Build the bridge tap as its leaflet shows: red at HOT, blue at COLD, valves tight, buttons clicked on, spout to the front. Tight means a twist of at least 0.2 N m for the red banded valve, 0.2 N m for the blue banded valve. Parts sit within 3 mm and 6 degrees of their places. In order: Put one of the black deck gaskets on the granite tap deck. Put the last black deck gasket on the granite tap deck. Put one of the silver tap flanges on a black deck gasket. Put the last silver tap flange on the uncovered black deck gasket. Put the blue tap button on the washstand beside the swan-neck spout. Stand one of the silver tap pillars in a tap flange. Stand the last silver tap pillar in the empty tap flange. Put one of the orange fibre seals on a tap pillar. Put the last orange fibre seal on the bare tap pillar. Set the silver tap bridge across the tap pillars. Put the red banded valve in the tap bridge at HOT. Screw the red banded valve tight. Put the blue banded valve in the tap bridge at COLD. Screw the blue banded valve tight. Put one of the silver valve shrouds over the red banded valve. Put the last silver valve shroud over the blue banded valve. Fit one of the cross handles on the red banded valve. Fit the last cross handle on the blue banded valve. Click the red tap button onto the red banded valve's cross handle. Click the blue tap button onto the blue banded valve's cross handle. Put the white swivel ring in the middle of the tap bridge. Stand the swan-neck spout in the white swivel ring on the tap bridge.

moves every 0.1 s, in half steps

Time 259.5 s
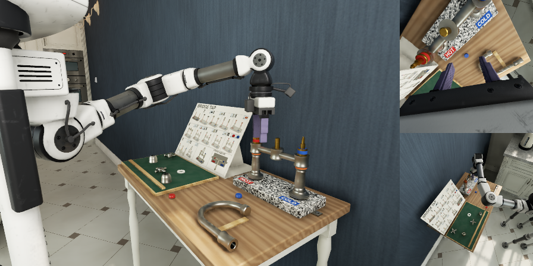C511 R545544431502600501509501400055e462504457

R399542537498486502500
R399542537498486502500
R397542537500486500500e396514540
R397542537500486500500
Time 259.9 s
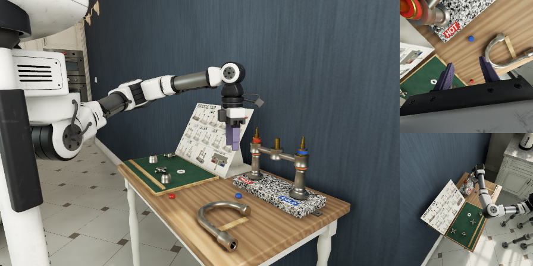C511 R524552439502600501519501402055e442507467

R397540537498486502500
R399540537498486502500
R401540536498486502500
R401540536500486500500
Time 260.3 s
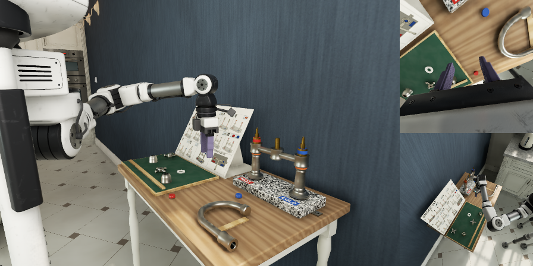C511 R504560446501600500528500404055e420512472

R399540537500486500500
R399540537500486502500
R399540537500486502500
R403542536500488502500
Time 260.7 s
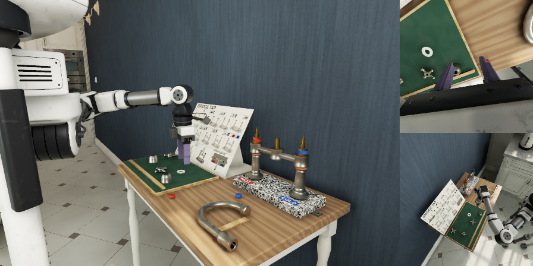C511 R484568454501600501538500407055e397517471

R405542536500488500500
R422540528500490500500
R447536519500492502500
R473526510
